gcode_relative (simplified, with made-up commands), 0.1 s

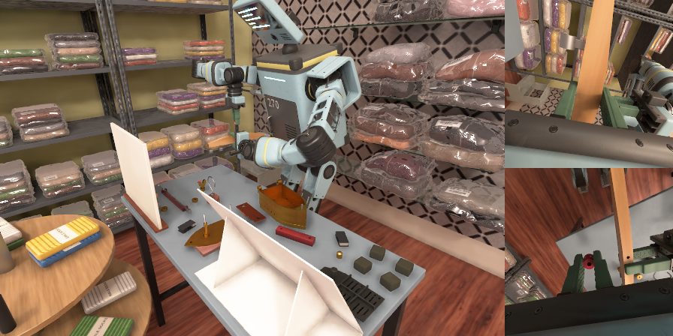R 269 -107 263, 0 0 -100, 0 100 0, 15. L 322 -37 206, 1 -100 0, -1 0 100, 35. Base. Camera 816 1106 609, -42 -81 -40, -88 47 -3

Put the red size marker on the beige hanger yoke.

T1 G91 G1 X6.5 Y13.5 Z-1.0 A0.0 B0.0 C0.3 S0.0
T2 G91 G1 X0.0 Y0.0 Z0.0 A0.0 B0.0 C0.0 S0.4
